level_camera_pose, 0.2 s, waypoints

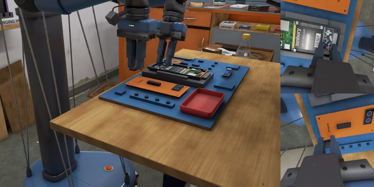R -7 219 706, 0 100 0, 87 0 -50, 17. L 83 245 829, -18 93 -33, -86 0 50, 20. Base. Camera 296, 1 40 92, 100 -2 0
R498555426500600500587500450017 L521561457482593467414500550020 B500500500

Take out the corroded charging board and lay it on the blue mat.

R498555426500600500587500450011 L521562457481593467414500550009
